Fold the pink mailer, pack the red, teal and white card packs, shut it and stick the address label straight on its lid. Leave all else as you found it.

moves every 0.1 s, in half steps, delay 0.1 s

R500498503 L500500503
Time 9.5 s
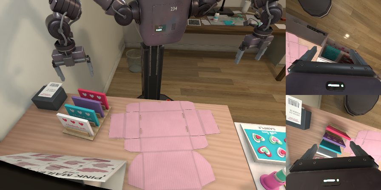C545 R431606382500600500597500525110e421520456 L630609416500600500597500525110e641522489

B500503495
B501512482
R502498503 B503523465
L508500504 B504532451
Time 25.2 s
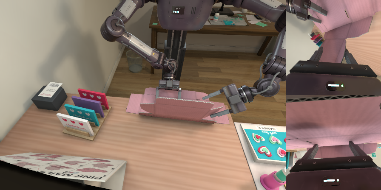C545 R534659388491558419599500489104e467572429 L570628359416554502534556424070e662562424

L510498551472522497500e527480522
L510502551472522497500
L509506549470520498500
L509510549470520498500
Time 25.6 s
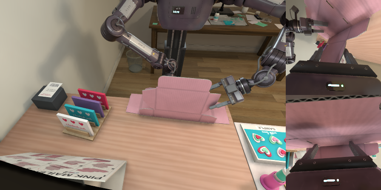C545 R534659388491559419599500489104e467572429 L572628370417556502521535409070e669559429

L509514547472522500500
L510518545472522500500
L510522548472522500500
L511528550472522500500
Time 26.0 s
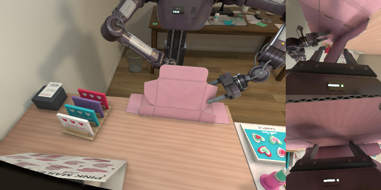C545 R534659388491559419599500489104e467572429 L575632380418557503505513401070e673558435

L511534550472520500500
L510540548472520500500
L509542544473520501500
L506528526483512501500
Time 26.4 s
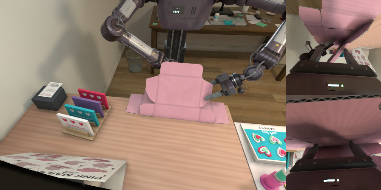C545 R534659388491559419599500489104e467572429 L578640390418557503490491401070e676559440

L500510510
hold
L496496495
L493476472509496498500
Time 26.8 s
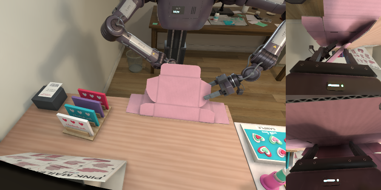C545 R534659388491559419599500489104e467572429 L578641391418557503489488401070e676560440

L488456446513492497500e482486468
L484456428511494491500
L486468422507498487500
L488482417506500485500
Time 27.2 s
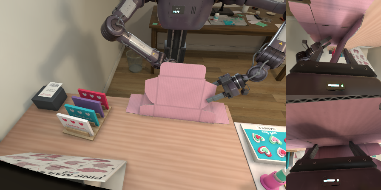C545 R534659388491559419599500488104e467572430 L576633377421562504492496400070e671557431

L491498418505500483500
L495514420504500482500
L502528425504502482500
L511552453504502482500
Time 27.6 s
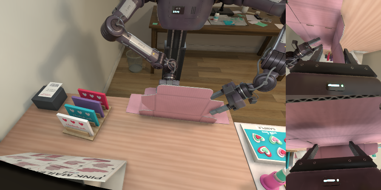C545 R534659388491558419599500489104e467572429 L575636359430571507491501400070e657555418

L522570483502500483500
L531580506502500486500e478518489
Re498508504 L530576515501500489500e484518492
L517546509501500492500
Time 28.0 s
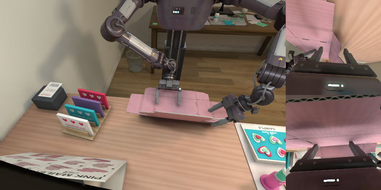C545 R534659388491558419599500489104e467572429 L581652358438578509491504401070e650559415

L504516502
hold
hold
hold
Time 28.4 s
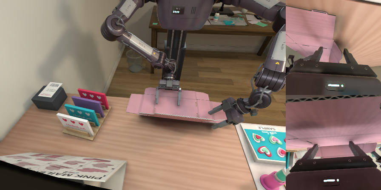C545 R534659388491558419599500489104e467572429 L582654358439579509491504401070e650559414

hold
L498498501
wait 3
L499498518505490493474
L500496536508480488500
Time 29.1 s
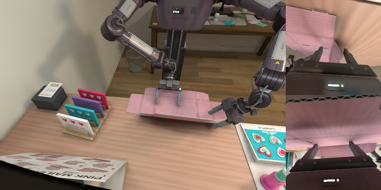C545 R534659388491558419599500489104e467572429 L582654359440579509492505400070e651559415

L497492538510476484500
L490494536511474481500
L481494528509472483500
L477496523510472484500
